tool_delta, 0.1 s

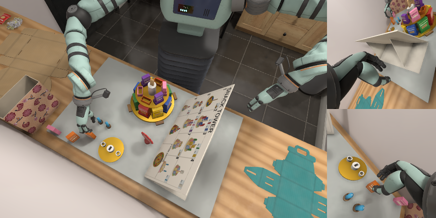R -263 701 256, 6 100 -1, -31 1 -95, 25, tips 13 20 105, 20 59 106, 6 58 106. L 367 585 303, 0 100 0, 84 0 55, 25, tips 12 -21 104, 20 -58 105, 5 -58 105. Base. Camera 825, 4 90 43, 100 -4 0

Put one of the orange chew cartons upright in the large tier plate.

R480519512499494510501t500500500i500500500m500501500 L500500500t500500500i500500500m500500500 B500500500
